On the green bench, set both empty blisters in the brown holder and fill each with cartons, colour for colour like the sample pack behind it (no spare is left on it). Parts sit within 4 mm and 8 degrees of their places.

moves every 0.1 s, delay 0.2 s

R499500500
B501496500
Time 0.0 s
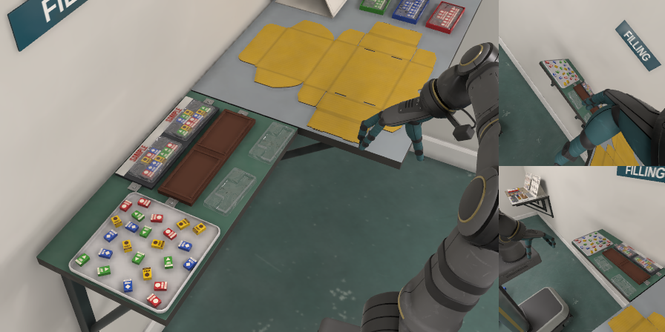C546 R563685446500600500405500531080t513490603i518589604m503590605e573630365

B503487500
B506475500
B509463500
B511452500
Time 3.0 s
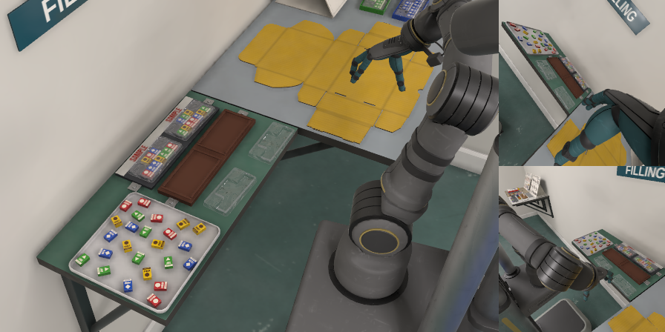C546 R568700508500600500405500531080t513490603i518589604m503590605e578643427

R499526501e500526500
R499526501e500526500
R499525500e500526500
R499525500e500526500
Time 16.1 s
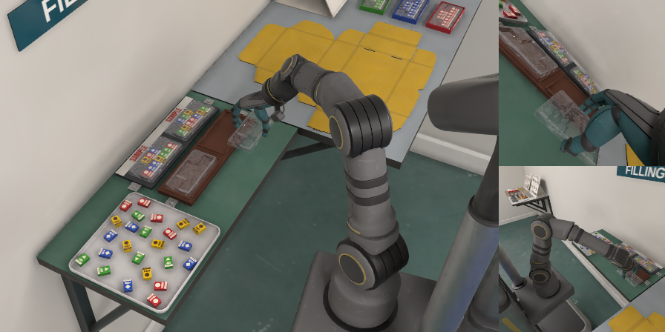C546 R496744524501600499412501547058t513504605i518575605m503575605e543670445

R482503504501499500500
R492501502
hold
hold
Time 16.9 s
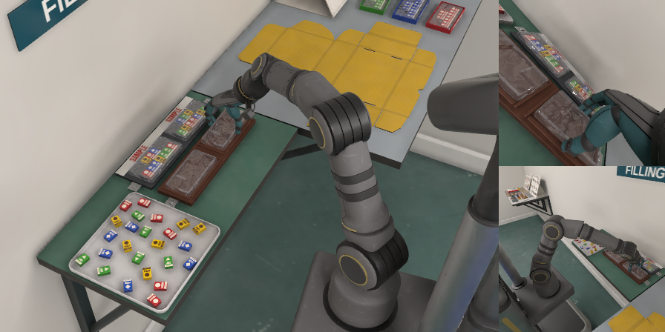C546 R488745526500600500411500546058t512505605i518575605m503575605e539672448

R500505500t500506500i500496500m500498500
Rt500502500i500499500m500499500
R500502500t500499500i500501500m500501500
Rt500499500i500501500
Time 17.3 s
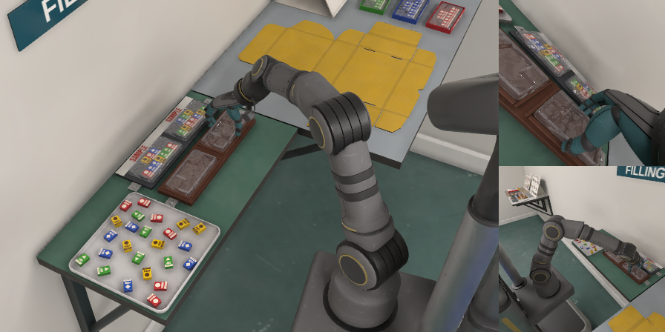C546 R488747526500600499412500547058t512504605i518575605m503575605e539672448

Rt500498500i500502500m500502500
Rt500498500i500503500m500503500
Rt500495500i500505500m500506500
Rm500504500
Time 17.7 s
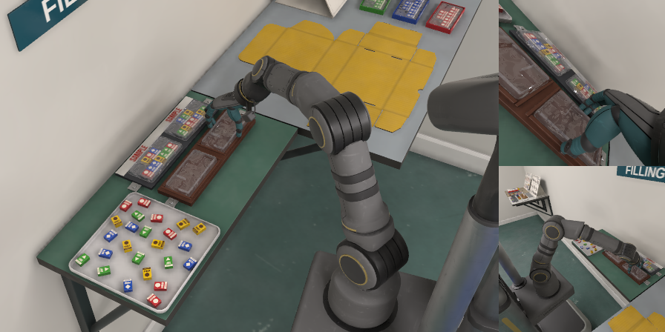C546 R488747526500600499412500547063t512502605i518577605m503577605e539672448

hold
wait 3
R500494500
R500488500
R500483500
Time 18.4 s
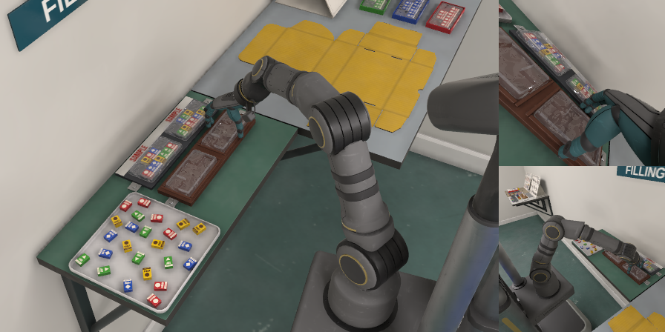C546 R488747526500600499412500547071t512497604i518581605m503581605e539672448

R500482500
R500487500
hold
hold
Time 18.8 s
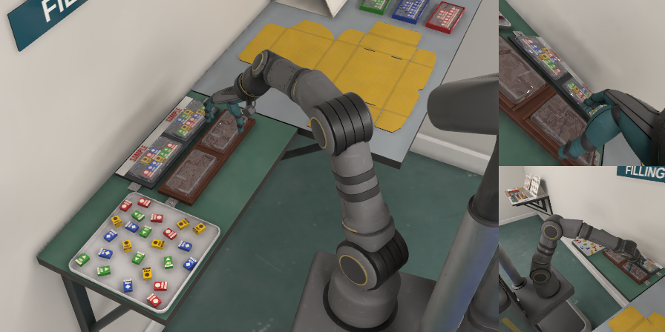C546 R488741526500600499412500547071t512497604i518581605m503581605e540671447

hold
hold
Rt500499500i499501500m500495500
Rt501497500i498504500m500478494
Rt500494499i496506499m501460475
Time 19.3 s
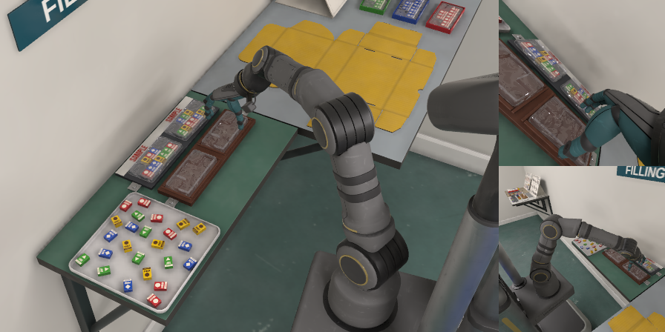C546 R488740525500600499412500547070t512497604i517582605m503578605e540671447

Rt500494499i496506499m502463462
Rt500495499
hold
Rm500498494
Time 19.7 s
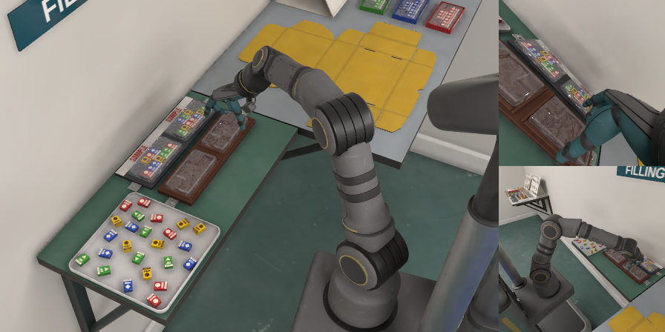C546 R488740525500600499412500547060t512490603i513589604m505537570e540671447

Rm500500496
R499500499t500502501i500498501m500501496
R497500492500499500500t500508501i500492501
R494501483500496500500t500512501i500489501m500500499
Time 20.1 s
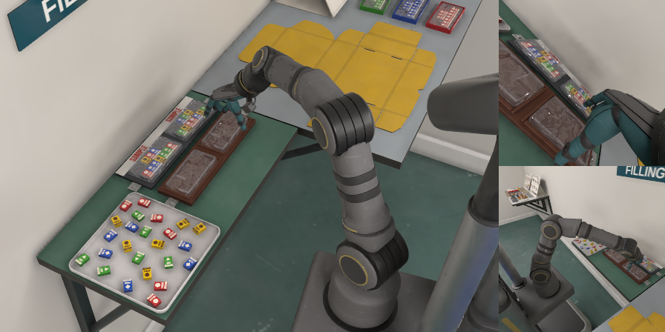C546 R488740525500600499412500547060t512490603i513589604m505537563e540671447

R490501467500493500500t500512501i500488501
R486501454500490500500i500492499
R482500440500488500500t500505499i500492499
R480500432500486499500t500503498i500491499
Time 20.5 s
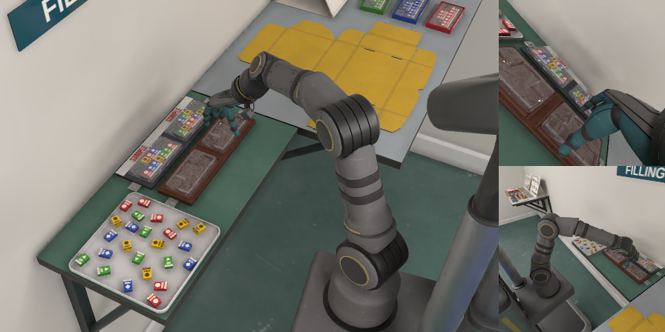C546 R485741516499600499409500541039t513503606i513574606m505537562e543669442

R479499428500485499500t500507499i500488500
R479500427500484500500t500510500i500488500
R478500427499484500500t500511500i500495500
R478500427499485500500t500511500i500496500
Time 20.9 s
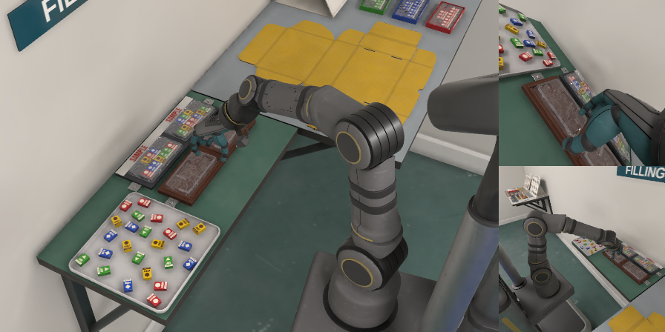C546 R478741491500600500403500524026t513510605i513561605m505537562e551665431

R478500427499485500500t500500499i500497500
R479499426500485500500t500503499i500491499m500500498
R479500427500484500500t500503500i500499500m500500501
R479501428499484500500t500503500i500499500m500500501
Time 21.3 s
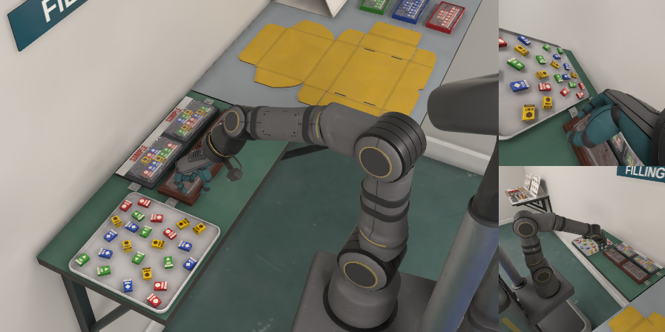C546 R471741465500600500400500506016t513517604i513556605m505536562e557664425

R480506435499486500500t500507499i500496499m500500499
R483511443499488500500t500499500i500501500m500501500
R487513457500491500500t500501500i500503500m500500501
R491512470499494500500t500499501m500500501
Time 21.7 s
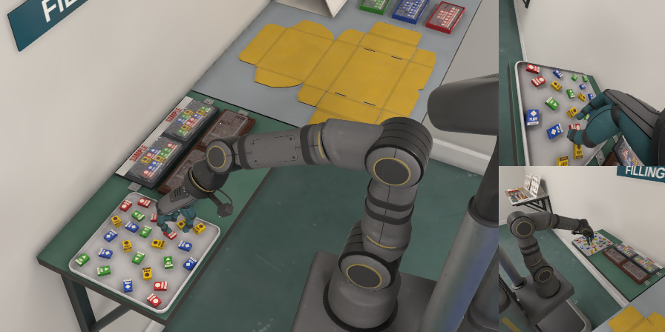C546 R465742441500600500401500488010t513522604i513553605m505537561e558664423

R495507484499496500500
R498504493
hold
hold
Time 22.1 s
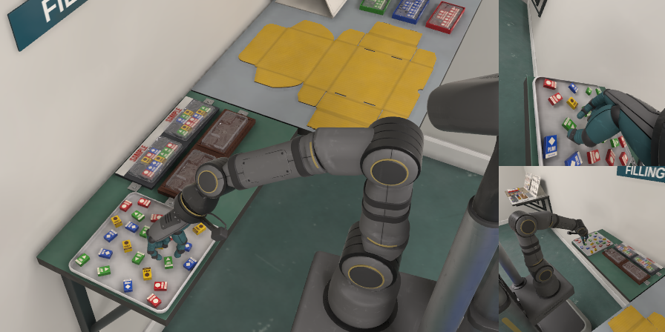C546 R463746433500600500402500482013t513521605i513557605m505537562e556664423

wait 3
R499499501
hold
hold
R500500501
hold
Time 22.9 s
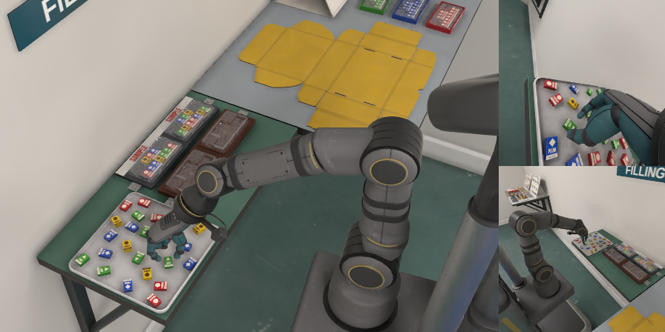C546 R463746433500600499402500482013t513521605i513557605m505537562e556664423

hold
R500504501501500500500
R500509501
R500511500
R500510500
R499506501
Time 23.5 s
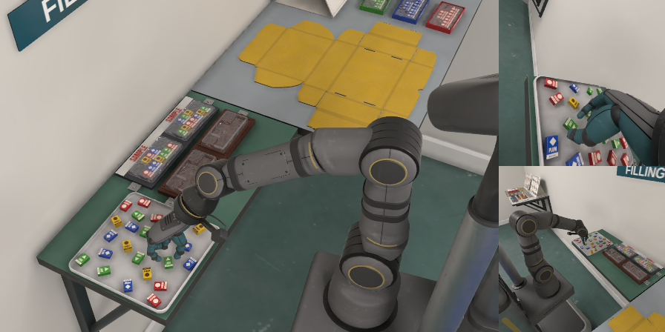C546 R463747433500600500402500482013t513521605i513557605m505537562e555664424

hold
hold
Rt500504500i500499500
Rt500506500i500493500
